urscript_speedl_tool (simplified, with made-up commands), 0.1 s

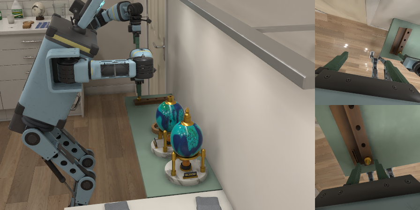R -112 823 2014, 0 100 0, 16 0 -99, 39. L -132 616 2270, 0 100 0, 17 0 -99, 110. Base. Camera 1694, 0 41 91, 100 1 0

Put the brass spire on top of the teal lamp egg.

right: speedl(in_tool([-0.005, 0.003, 0.089, 0.00, 0.00, 0.00]), a=5)
right: rq_move(165)
left: speedl(in_tool([0.000, 0.000, 0.000, 0.00, 0.00, 0.00]), a=5)
left: rq_move(0)
set_base([0.000, 0.000, 0.00])
